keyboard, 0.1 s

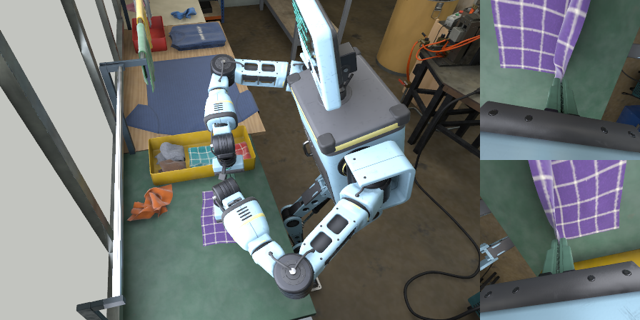R -15 992 769, 13 99 0, -99 13 -8, 2. L 2 992 574, 14 99 2, 99 -14 8, 2. Base. Camera 1086, 1 75 66, 100 -2 0

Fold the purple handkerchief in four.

R> a10 f5 s1 l1 x2 L> a10 f6 s1 l1 x2
